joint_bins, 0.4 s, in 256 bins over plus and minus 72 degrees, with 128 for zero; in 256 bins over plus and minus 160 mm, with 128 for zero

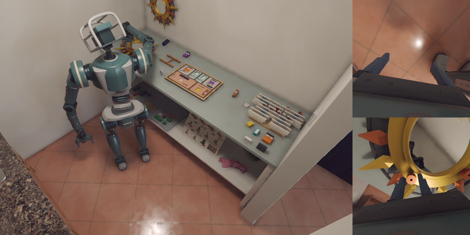R joints 82 28 -72 56 -104 97 -142, 610 -250 874, 1 0 -100, -23 -97 0, 34. L joints 10 27 -111 29 -140 1 -111, 95 375 295, -1 1 -100, 0 -100 -1, 110. Torso joints 309. Base. Camera -1249 126 1996, 59 -29 -75, -40 -91 4

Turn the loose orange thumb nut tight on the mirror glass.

128 128 127 128 129 127 109 34 128 128 128 128 128 128 128 255 128 128 128 128
